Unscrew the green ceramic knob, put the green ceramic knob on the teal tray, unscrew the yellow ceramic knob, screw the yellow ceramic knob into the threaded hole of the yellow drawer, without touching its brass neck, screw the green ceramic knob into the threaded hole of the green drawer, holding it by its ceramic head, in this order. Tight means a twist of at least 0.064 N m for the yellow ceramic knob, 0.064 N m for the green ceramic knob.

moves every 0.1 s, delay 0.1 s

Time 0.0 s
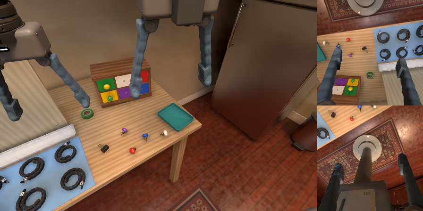C544 R507546307500600500596500527124e587503317 L443562308500600500404500473124e372519270

hold
L500501501500499498500
L499502501500498495500
L498504503499496491500
L498506504498494486500
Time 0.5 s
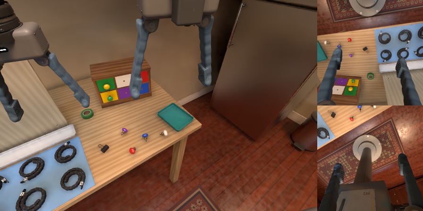C544 R507546307500600500596500527124e587503317 L442562308504600500404504472124e371520269

L498507506498492483500
L498508506498491481500
L498507505499491481500
L498508505499490480500
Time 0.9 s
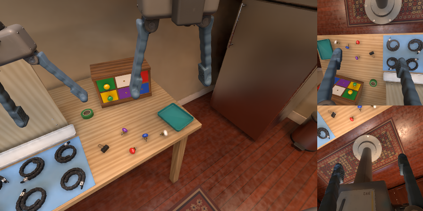C544 R507546307500600500596500527124e587503317 L442565311528596499411525461124e363533263

L499507506499490480500
L499507506498489481500
L499507506498489481500
L499507506498488481500
